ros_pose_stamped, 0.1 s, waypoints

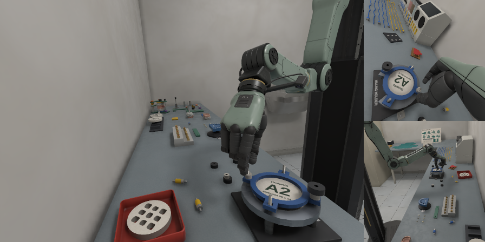R 635 104 111, 1 0 -100, 93 37 1, 19, tips 19 29 149, 20 83 150, 8 52 90, -14 48 80. Camera 929 355 317, -44 -86 -25, -88 48 -8
pose: {position: {x: 0.6353, y: 0.1043, z: 0.1106}, orientation: {x: 0.563, y: 0.826, z: 0.002, w: 0.001}}
gripper: {position: 0.0192}
thumb: {thumb_x: 0.0191, thumb_y: 0.0293, thumb_z: 0.1486}
index: {index_x: 0.0197, index_y: 0.0831, index_z: 0.1505}
middle: {middle_x: 0.0077, middle_y: 0.0522, middle_z: 0.0897}
ring: {ring_x: -0.0135, ring_y: 0.0485, ring_z: 0.0798}

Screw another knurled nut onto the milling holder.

pose: {position: {x: 0.6258, y: 0.0619, z: 0.1238}, orientation: {x: 0.567, y: 0.824, z: 0.001, w: -0.003}}
gripper: {position: 0.0198}
thumb: {thumb_x: 0.0193, thumb_y: 0.0293, thumb_z: 0.1486}
index: {index_x: 0.0193, index_y: 0.0838, index_z: 0.1504}
middle: {middle_x: 0.0074, middle_y: 0.0523, middle_z: 0.0891}
ring: {ring_x: -0.0135, ring_y: 0.0486, ring_z: 0.0793}
